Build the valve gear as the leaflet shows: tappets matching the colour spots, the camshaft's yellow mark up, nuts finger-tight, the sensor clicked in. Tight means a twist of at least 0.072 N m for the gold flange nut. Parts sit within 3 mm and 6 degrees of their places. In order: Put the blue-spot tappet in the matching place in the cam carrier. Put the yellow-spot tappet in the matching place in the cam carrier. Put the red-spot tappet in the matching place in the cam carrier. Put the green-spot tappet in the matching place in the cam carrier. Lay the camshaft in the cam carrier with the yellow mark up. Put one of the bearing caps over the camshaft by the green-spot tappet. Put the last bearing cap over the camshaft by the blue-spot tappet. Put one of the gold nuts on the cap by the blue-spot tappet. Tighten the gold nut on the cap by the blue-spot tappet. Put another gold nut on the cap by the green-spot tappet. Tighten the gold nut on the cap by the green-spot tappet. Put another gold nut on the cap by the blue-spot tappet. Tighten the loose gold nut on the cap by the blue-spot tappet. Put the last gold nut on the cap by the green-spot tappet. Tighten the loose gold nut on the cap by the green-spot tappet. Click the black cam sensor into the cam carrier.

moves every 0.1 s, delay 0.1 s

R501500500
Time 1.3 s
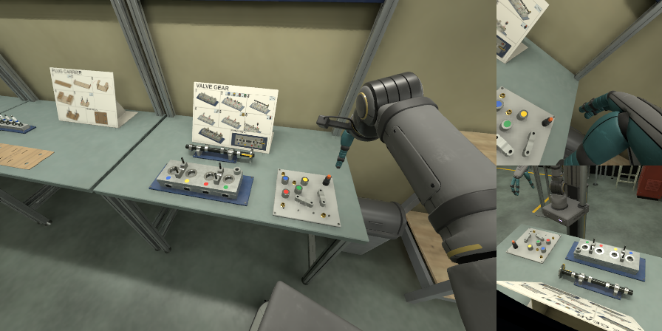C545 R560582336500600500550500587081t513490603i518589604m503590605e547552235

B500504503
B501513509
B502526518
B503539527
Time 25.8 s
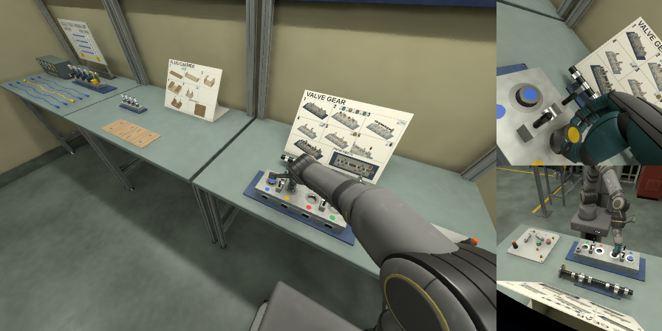C545 R540634352500600500535500594023t513522604i520558605m506558605e545556255

R501506500
R501506500
R501506500
R501506500
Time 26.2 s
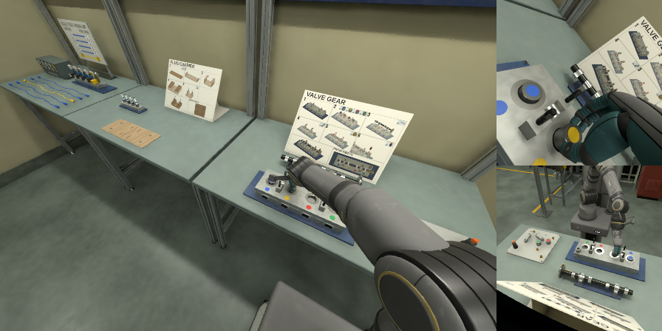C545 R540636352500600500534500594023t513522604i520558605m506558605e544556256

R501507500
R501505500
hold
hold
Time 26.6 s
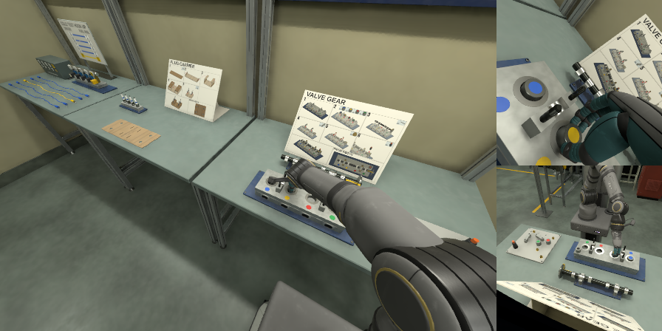C545 R540638352501600500534500594023t513522604i520558605m506557605e544556257

hold
R501501500t500512497i500495499m499494499
Rt500504499i500498500m500498500
Rt500499500i500501500m500501500
Rt500499500
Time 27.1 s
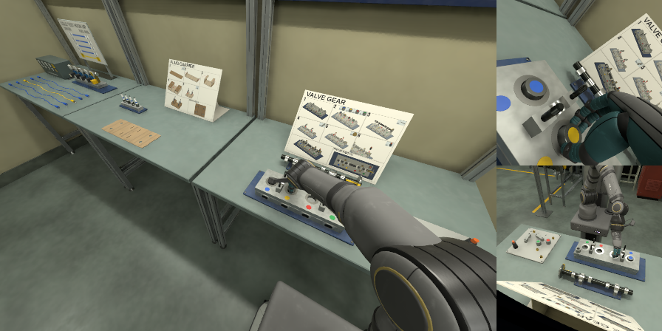C545 R540638352501600500534500594024t513522604i521558605m505558605e544556257

Rt500498500i500502500m500502499
Rt500498500i500503500m500502500
Rt500494500i500506500m500506500
hold
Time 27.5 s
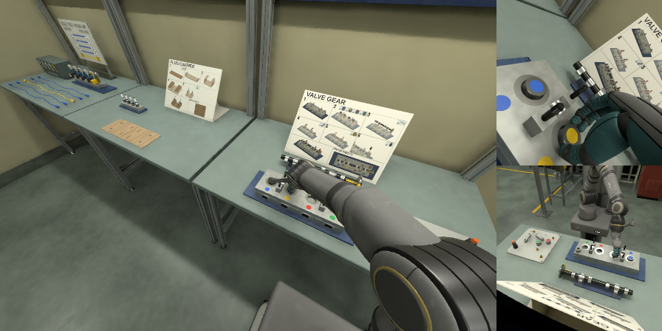C545 R540639352501600500534500594028t513519604i520560605m506560605e544556257

hold
R504490500499501500500
R508479500
R520468500500502500500
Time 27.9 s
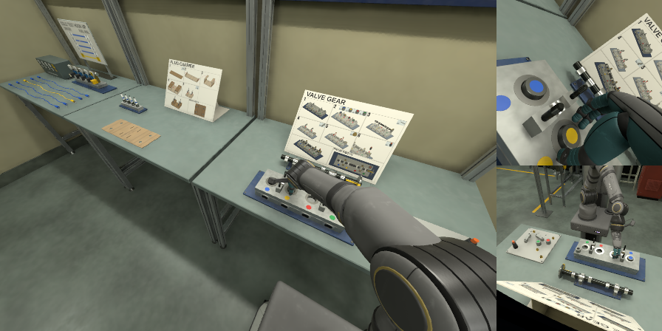C545 R540638352501600500534500594038t513514604i520565605m506565605e544556257

R534463499500503500500
R548465497500504500500
R559470493500505500500
R565478488500505500500
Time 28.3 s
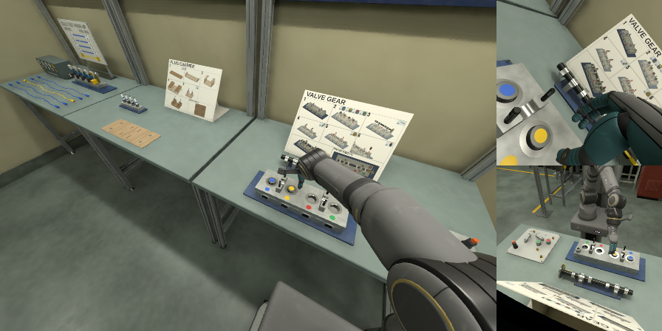C545 R548628352501600500537500593039t513514604i520565605m506565605e546555252

R568484483500505500500
R568490478500505500500
R568494475500505500500
R566498471500505500500
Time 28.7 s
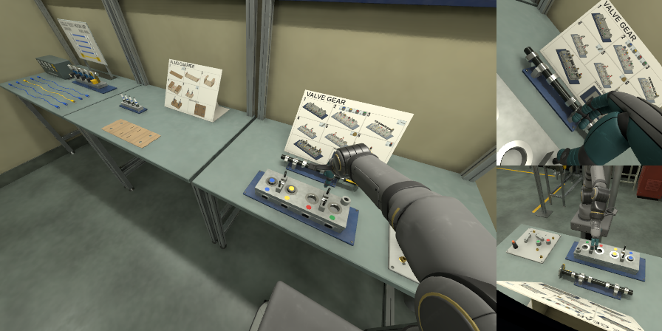C545 R569622347501600500542500591039t513514604i520565605m506565605e549554247

R565501468500505500500
R563504464500505500500
R560507461500505500500
R558509458500505500500
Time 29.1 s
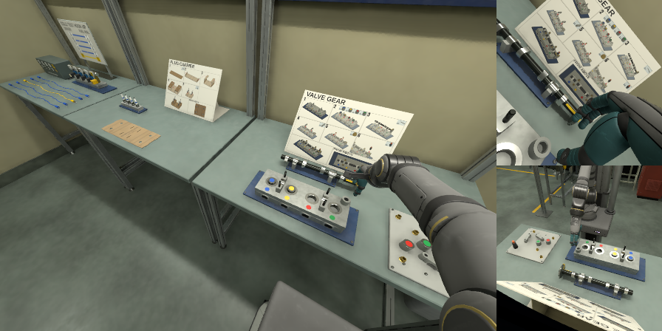C545 R587621338500600500546500589039t513514604i520565605m506565605e551553243

R555511455500505500500
R553514453500505500500
R550517451500505500500
R545521451499505500500
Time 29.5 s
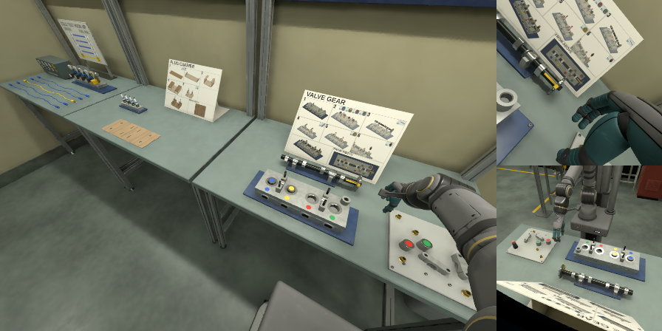C545 R608625323500600500552500586039t513514604i520565605m506565605e552553240

R540524453499505500500
R531527461499504500500
R523528470500503500500
R513521482500502499500
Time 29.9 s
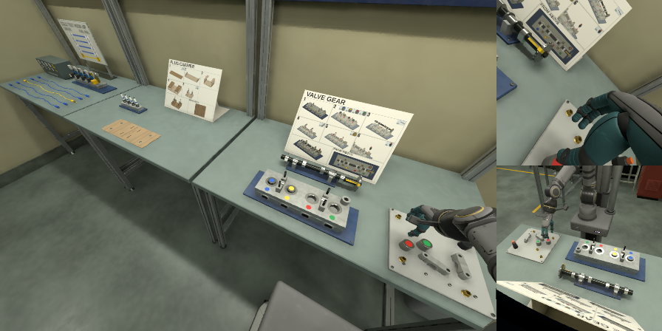C545 R620631309500600500556500583039t513514604i520565605m506565605e553553239

hold
hold
hold
hold
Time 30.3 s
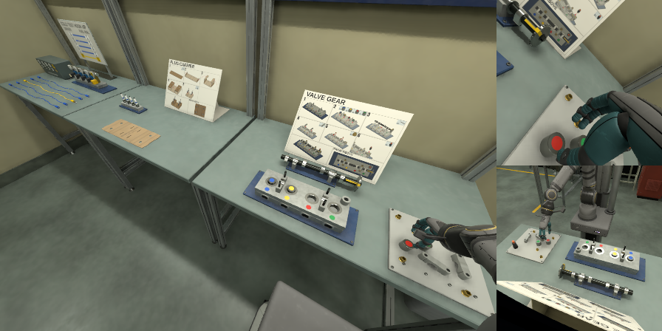C545 R624637303501600500558500582039t513514604i520565605m506565605e555553240

hold
hold
R500500501
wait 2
R499512501500500501500
R499523500t500504500i500498500m500497500
R499529499t500506500i500496500m500495500
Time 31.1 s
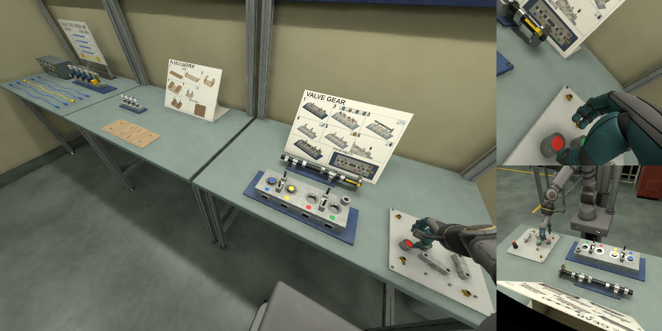C545 R624638303501600500558500582039t513514604i520565605m506565605e555553241

R500526499i500496500
R501516499t500505500i500495500m500495500
R501509500t500504500i500496500m500495500
Rt500504500i500496500m500495500
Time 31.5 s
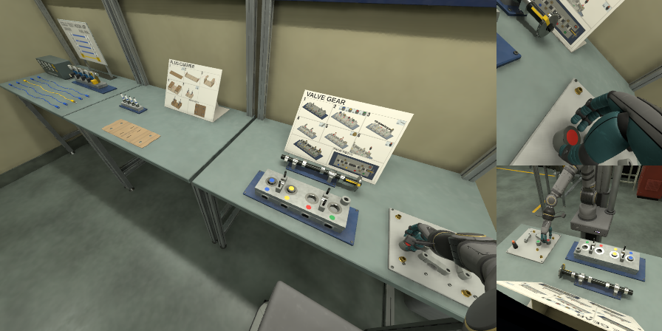C545 R623646303500600500558500582029t513519605i520561605m506561605e558554245

R500501500t500499500i500496500m500501500
Ri500496500m500501500
Rt500504499i499500500m500498499
Rt500511498i499498500m500494499
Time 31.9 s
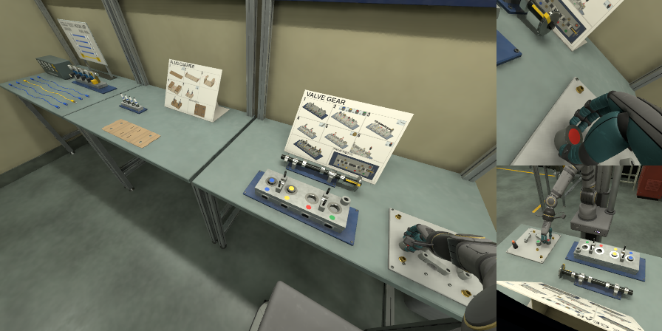C545 R624647303500600500558500582027t513519605i521557605m506559605e558554245

Rt501512497i499498499m500494498
Rt501512497i499496499m500494498
Ri499495499m499493498
R499495502
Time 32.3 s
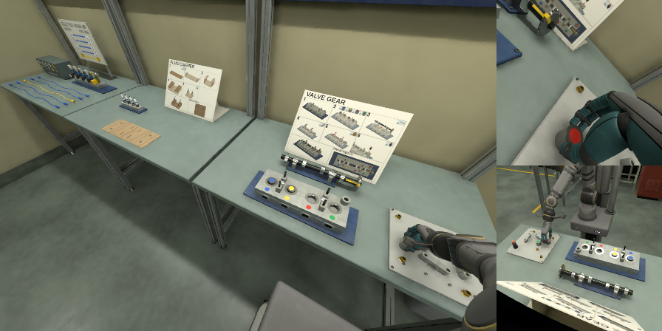C545 R623647303500600500558500582024t513522604i520557605m506558605e558554245

R496486503
R488476507500499500500m500493498
R479467513500498501500
R468463519500496501500
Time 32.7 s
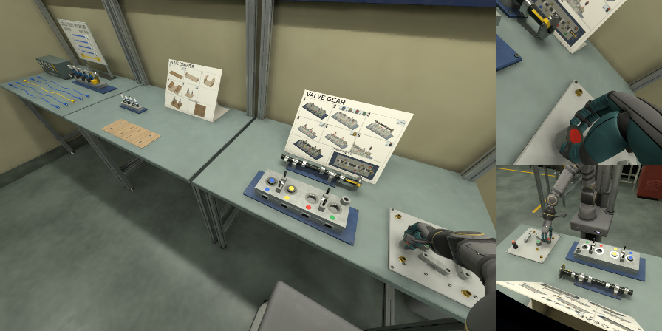C545 R622644304500600500557500582023t513522604i520557605m505558605e556553243

R460462524500495500500
R454463526500495500500
R450465528500495500500t500513497i500495498
R448468530500495500500t500514496i500494498m500492497
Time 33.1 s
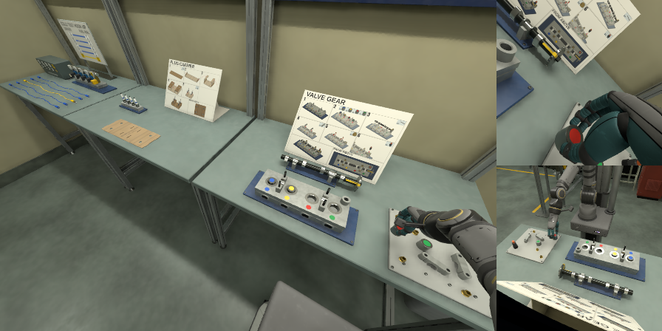C545 R611632311500600500553500585023t513522604i520557605m505558605e551552235

R447472531500494500500t500516496i499493498m500491497
R446475532500494500500
R444479532500494501500
R443482533500495501500
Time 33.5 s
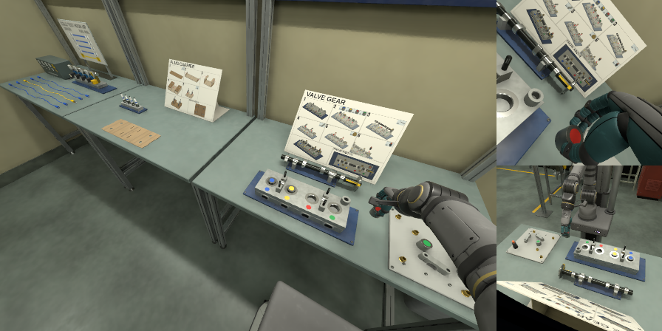C545 R594622321500600500548500588023t513522604i520556605m505558605e547552231

R442487534500494501500
R442494534500494500500
R442503534500494500500
R446515531500494500500
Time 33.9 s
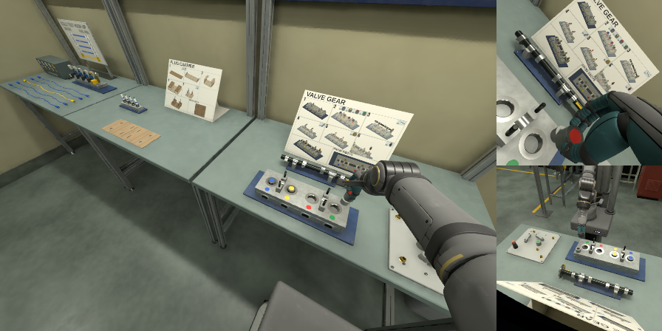C545 R575618331500600500542500591023t513522604i520556605m505558605e546552233

R454528526500495501500
R466536520501495501500
R478539512501496501500
R489532506
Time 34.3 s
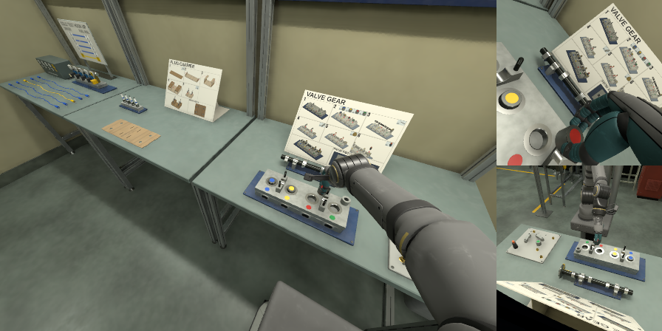C545 R561623340500600499538501593023t513522604i520556605m505558605e547553241

R496520502
R499509500500499500500t500511497i500496499m500493497
hold
hold
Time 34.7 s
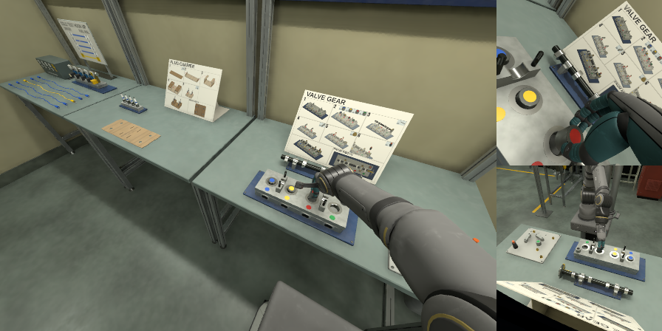C545 R556633342499600500535500594023t513522604i520556605m505558605e548553245

R501500500
hold
hold
R502500500
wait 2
R502499500
hold
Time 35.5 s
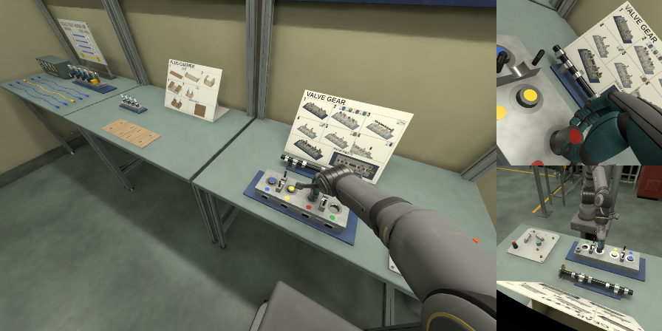C545 R557633342500600500534500594023t512521604i520556605m506558605e548553245

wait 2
R501500500
R500502500
R499504500t501511497m499493498
R499505500
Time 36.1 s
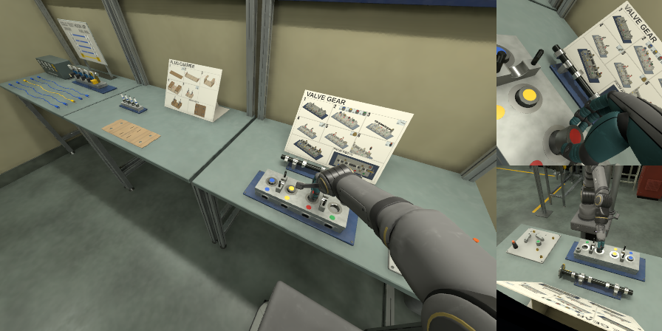C545 R557633342500600500534500594023t512521604i520556605m506558605e548553245

R500506500
R501506500
R501507500
R501506500
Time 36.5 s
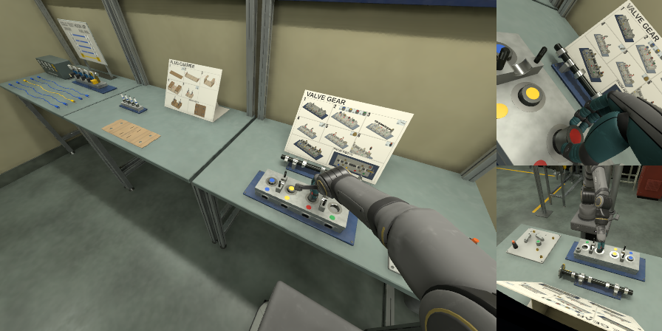C545 R556635342500600500534500594023t513522604i520556605m505558605e548553246

R501506500
R501507500t501512497
R501506500t501511498
R501504500
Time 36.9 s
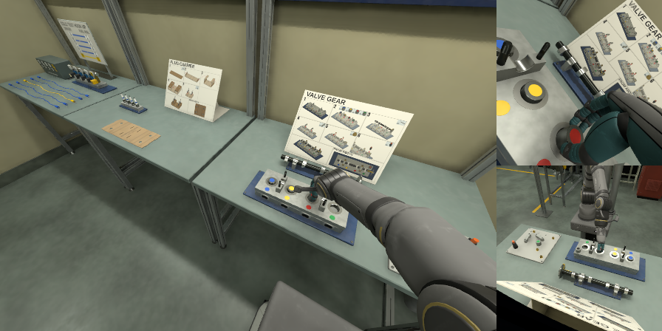C545 R556637342500600500534500594023t513522604i520556605m505558605e549554247

Rt500511498
hold
hold
R501501500t500509498i499497499m500495498
Rt500503500i500499500m500498500
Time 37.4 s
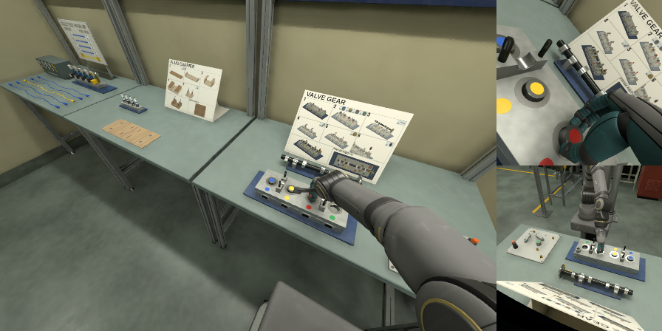C545 R556638342500600500534500594023t513521605i520556605m505558605e549554248

Rt500499500i500501500m500501500
Rt500499500i500501500m500501500
R501500500t500498500i500502500m500502500
Rt500498500i500503500m500503500
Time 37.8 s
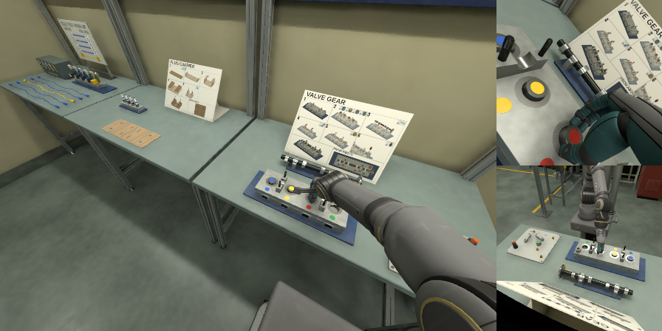C545 R556639342500600500534500594027t513519605i520557605m505559605e549554248

Rt500494500i500506500m500506500
Ri500506500
hold
hold
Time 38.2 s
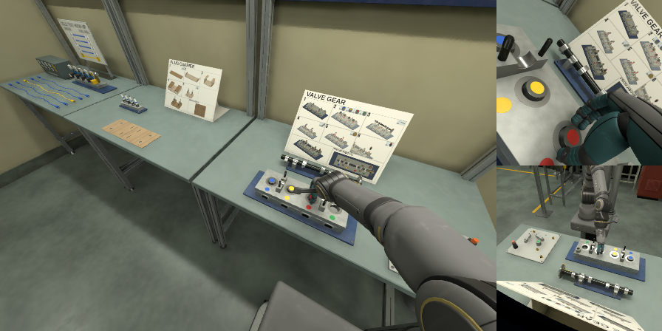C545 R556639342500600500534500594037t513514605i520563605m505565605e549554248

R502488500500502500500
R505476498500504500500
R513462494500508500500m501500500
R523454489501511500500
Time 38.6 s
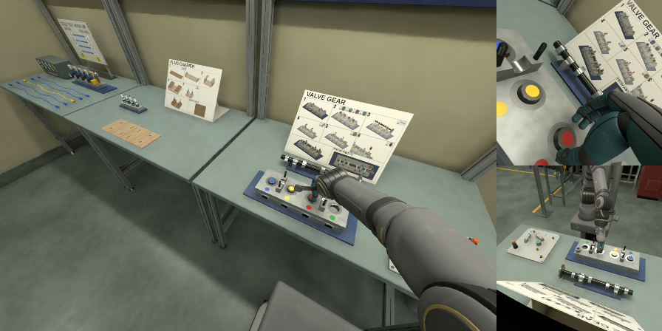C545 R557636342500600500536500593039t513513605i520565605m505565605e549553247

R538455482500515500500
R550461476500517500500
R560472472500518500500
R565482470500518500500
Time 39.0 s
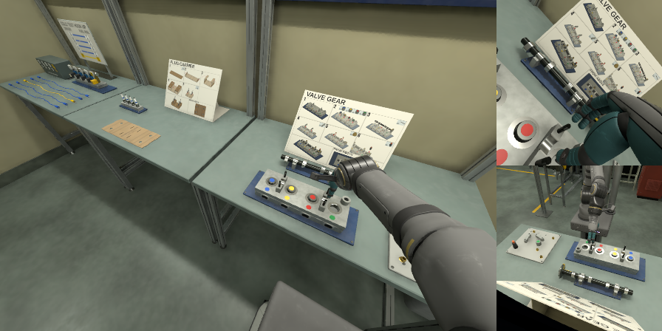C545 R567622337500600500549500587039t513513605i520565605m506565605e547552238

R568492469499518500500
R568499468499518500500
R569504468499518500500
R568509468500518499500
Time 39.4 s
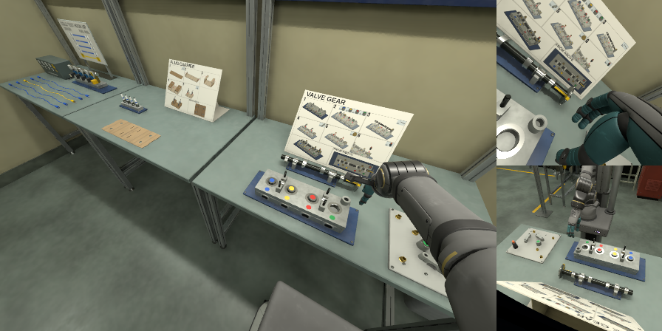C545 R587618327499600500565500576039t513513605i520565605m506565605e546552234

R568513468500519499500
R567516468500519499500
R566520469500519500500
R565523470500518500500
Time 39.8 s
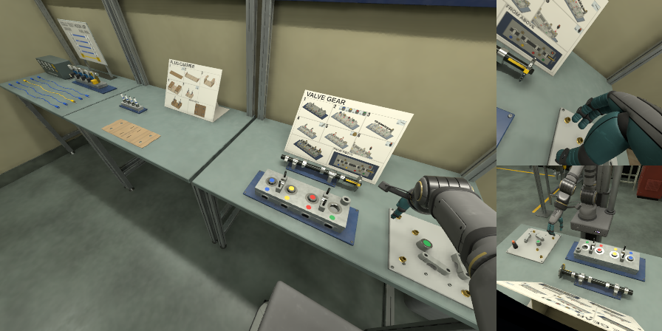C545 R609621317500600500579500561039t513513605i520565605m506565605e548552236

R563527471500518500500
R558530473500517499500
R547532478500515499500
R535531484500512499500
